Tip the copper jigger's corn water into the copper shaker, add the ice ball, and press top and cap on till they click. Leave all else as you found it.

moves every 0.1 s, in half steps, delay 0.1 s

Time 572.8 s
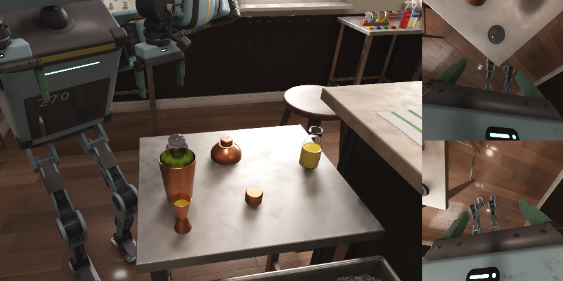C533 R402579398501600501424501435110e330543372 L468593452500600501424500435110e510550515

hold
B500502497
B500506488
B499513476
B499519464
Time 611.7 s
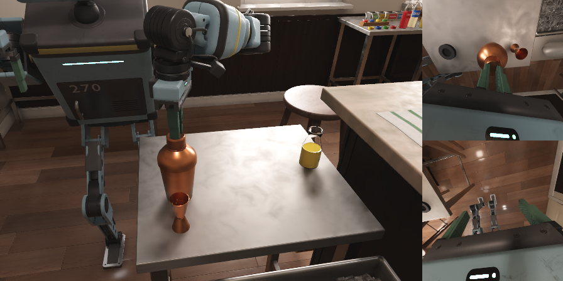C533 R380579417501600500402501481110e305543429 L483592394500600499484499401014e526556455

L501552497
L501548497
L501526497e504506502
L502502499503500501524e498494501
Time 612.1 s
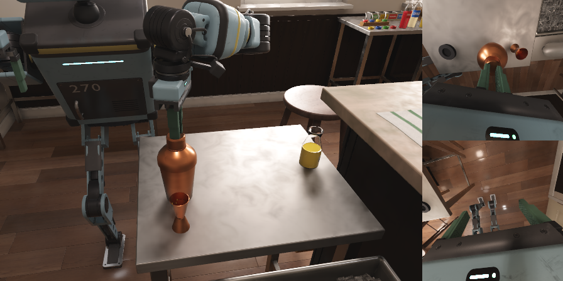C533 R380579417501600500402501481110e305543429 L483592394500600499484499401014e526556455

L501478506e500484507
L504456519498500501540
L511452547497500499528
L517464571500500500538
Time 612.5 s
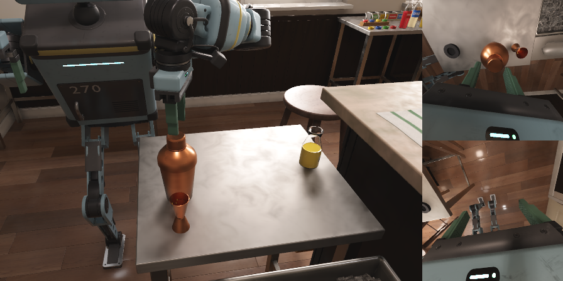C533 R380579417501600500402501481110e305543429 L484585399500600500484500401064e528552459

L519474581
L519478581500500500527
L516482572
L512484558500500500508
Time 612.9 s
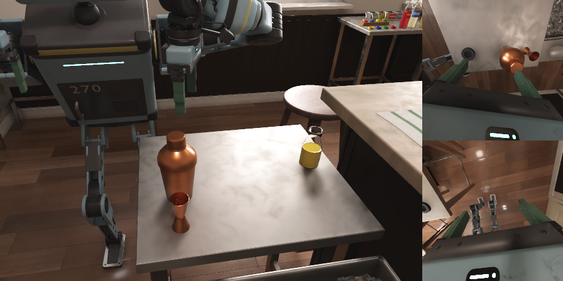C533 R380579417501600500402501481110e305543429 L488580416500600499484499401105e537552469

L508490539
L507494524e508492518
hold
L500498504
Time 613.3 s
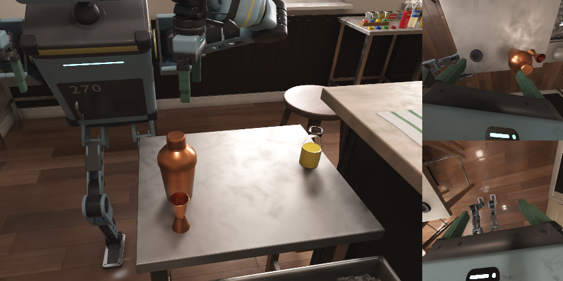C533 R380579417501600500402501481110e305543429 L490578422500600499484499401110e540551474

hold
hold
hold
hold
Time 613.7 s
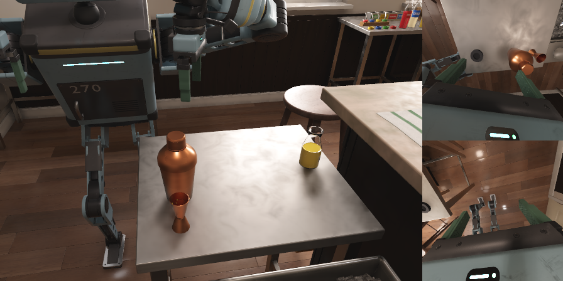C533 R380579417501600500402501481110e305543429 L490579422500600500484500401110e540551474

hold
hold
hold
hold
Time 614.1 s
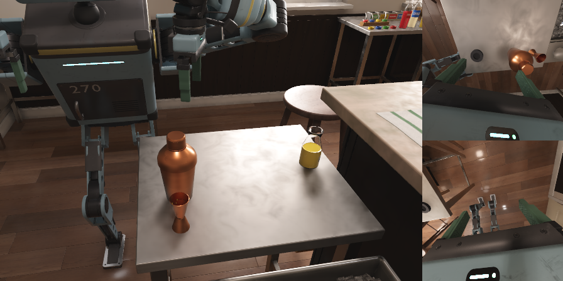C533 R380579417501600500402501481110e305543429 L490579422500600500484500401110e540551474

hold
hold
hold
hold
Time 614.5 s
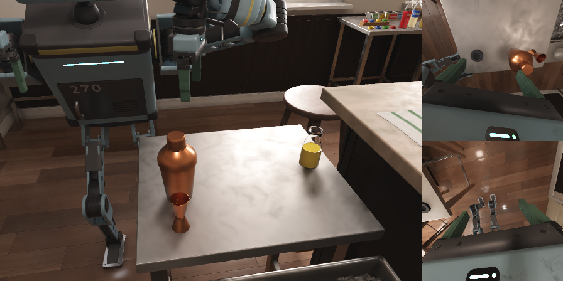C533 R380579417501600500402501481110e305543429 L490579422500600500484500401110e540551474

hold
hold
hold
hold
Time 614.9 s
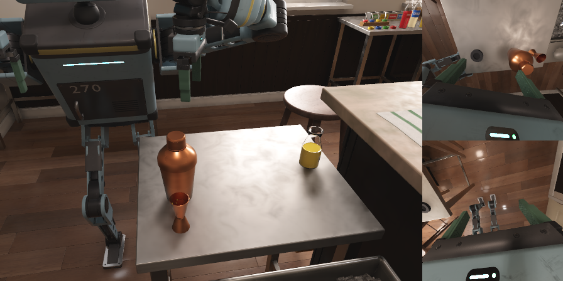C533 R380579417501600500402501481110e305543429 L490579422500600500484500401110e540551474

done
